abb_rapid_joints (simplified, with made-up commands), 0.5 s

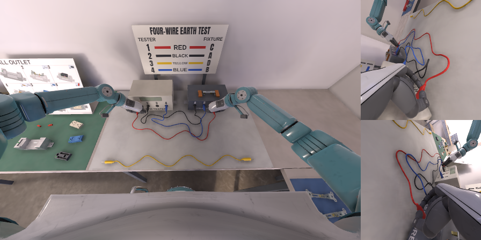R joints 46 35 -49 77 72 -56 -76, 557 -199 35, 40 -11 -91, 1 99 -12, 2, tips 18 34 106, 18 57 108, 7 45 62. L joints 80 43 -106 72 117 -34 -88, 555 238 36, 34 11 -93, 1 99 12, 2, tips 17 -34 106, 19 -57 108, 6 -45 62. Torso joints 347. Base. Head -1 56. Camera 126 -1 589, 56 -1 -83, -1 -100 0
T_ROB_R: MoveAbsJ [46.5,34.7,-49.3,77.2,71.6,-56.0,-76.5], v10, fine, tool0;
T_ROB_R: g_MoveTo 1.9;
T_ROB_R: Set_thumb [17.7,34.1,106.2];
T_ROB_R: Set_index [18.4,57.3,107.8];
T_ROB_R: Set_middle [6.6,44.8,62.4];
T_ROB_L: MoveAbsJ [79.6,42.7,-105.7,72.3,117.2,-34.1,-87.6], v10, fine, tool0;
T_ROB_L: g_MoveTo 1.9;
T_ROB_L: Set_thumb [17.5,-34.0,106.4];
T_ROB_L: Set_index [18.6,-57.0,107.7];
T_ROB_L: Set_middle [6.1,-44.8,62.4];
Set_torso [347.0];
Set_base [0.0,0.0,0.0];
Set_head [-0.6,55.9];

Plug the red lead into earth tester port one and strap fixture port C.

T_ROB_R: MoveAbsJ [48.2,33.0,-49.4,73.4,72.5,-56.9,-78.6], v40, fine, tool0;
T_ROB_R: g_MoveTo 0.0;
T_ROB_R: Set_thumb [17.8,37.5,104.9];
T_ROB_R: Set_index [19.0,53.2,105.6];
T_ROB_R: Set_middle [6.6,44.8,62.3];
T_ROB_L: MoveAbsJ [79.2,41.2,-104.3,69.2,118.2,-35.8,-89.2], v30, fine, tool0;
T_ROB_L: g_MoveTo 0.0;
T_ROB_L: Set_thumb [17.6,-38.4,104.4];
T_ROB_L: Set_index [19.5,-52.1,104.8];
T_ROB_L: Set_middle [6.1,-44.8,62.3];
Set_head [-0.8,55.9];
